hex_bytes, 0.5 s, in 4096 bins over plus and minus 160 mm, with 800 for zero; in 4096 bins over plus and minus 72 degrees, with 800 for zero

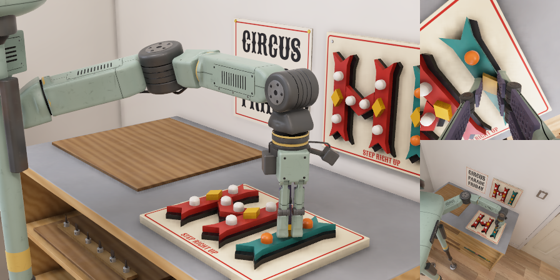R 134 495 1076, 0 100 0, 8 0 -100, 23. Base. Camera 556, 0 30 95, 100 1 0

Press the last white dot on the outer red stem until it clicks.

7FE8047EA800800800E46800800800
